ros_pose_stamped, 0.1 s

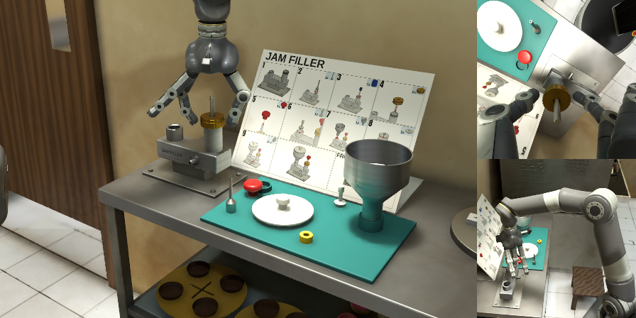R 597 56 167, -3 1 -100, -88 47 3, 64, tips 0 -45 176, 30 125 157, 0 42 178, -30 124 158. Base. Camera 261 -991 562, 32 85 -41, 93 -36 -1
pose: {position: {x: 0.5971, y: 0.0564, z: 0.1672}, orientation: {x: 0.512, y: -0.859, z: -0.013, w: 0.007}}
gripper: {position: 0.0638}
thumb: {thumb_x: 0.0000, thumb_y: -0.0448, thumb_z: 0.1758}
index: {index_x: 0.0303, index_y: 0.1246, index_z: 0.1572}
middle: {middle_x: 0.0000, middle_y: 0.0423, middle_z: 0.1777}
ring: {ring_x: -0.0303, ring_y: 0.1241, ring_z: 0.1576}
base: {forward: 0.0000, left: 0.0000, turn_left: 0.000}

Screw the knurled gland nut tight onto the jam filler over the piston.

pose: {position: {x: 0.5972, y: 0.0562, z: 0.1671}, orientation: {x: 0.510, y: -0.860, z: -0.013, w: 0.008}}
gripper: {position: 0.0565}
thumb: {thumb_x: 0.0000, thumb_y: -0.0398, thumb_z: 0.1758}
index: {index_x: 0.0303, index_y: 0.1236, index_z: 0.1570}
middle: {middle_x: 0.0000, middle_y: 0.0373, middle_z: 0.1777}
ring: {ring_x: -0.0303, ring_y: 0.1239, ring_z: 0.1579}
base: {forward: 0.0002, left: 0.0000, turn_left: 0.000}
